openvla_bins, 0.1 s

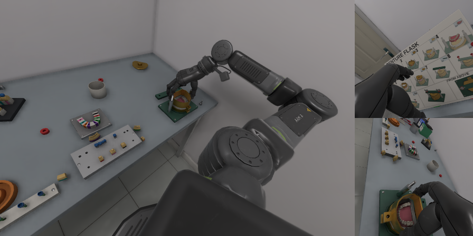R 18 -95 575, -21 62 76, -97 -1 -26, 84, tips 15 -2 125, 23 97 126, 6 97 125, -11 43 56, -22 42 51. L -472 276 -53, -49 42 77, 72 69 8, 96, tips 15 12 123, 21 -106 124, 4 -106 125, -13 -107 122, -28 -104 102. Base. Head -60 43. Camera 1202, 21 -63 -75

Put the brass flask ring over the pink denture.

128 130 130 129 128 128 184 128 128 128 128 128 128 128 128 128 128 128 128 128 128 128 128 128 128 128 128 128 255 128 128 128 128 128 128 128 128 128 128 128 128 128 128 128 128 128 128 128 128
